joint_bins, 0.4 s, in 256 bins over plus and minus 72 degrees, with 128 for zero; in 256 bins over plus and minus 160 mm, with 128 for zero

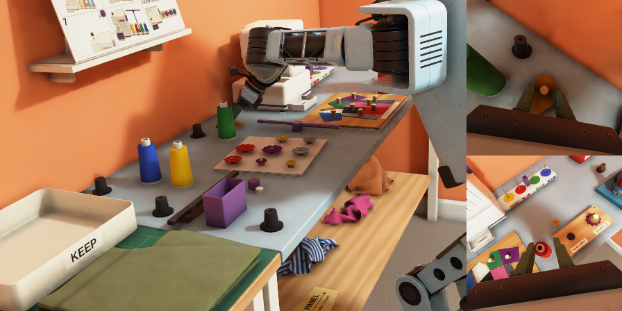R joints 108 68 -71 122 -121 75 55, 559 -327 178, 65 0 -76, 0 -100 0, 36. L joints 118 19 -112 65 -124 78 108, 708 252 28, 43 50 -75, 77 -64 1, 36. Torso joints 376. Base. Camera -744 1214 551, 78 -52 -35, -58 -81 -10

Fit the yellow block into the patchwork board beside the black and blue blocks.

128 128 128 128 128 128 128 84 128 128 128 128 128 128 128 1 128 128 128 128
